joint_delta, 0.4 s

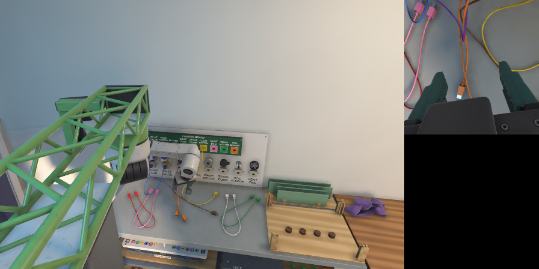R joints -25 74 102 129 -43 -109 -121, 669 -154 162, 50 19 -84, 34 -94 0, 74. Torso joints 536. Base. Camera -387 -212 930, 91 -4 -42, -4 -100 0

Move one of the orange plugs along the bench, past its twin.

R502511537506395585402455 B500500500
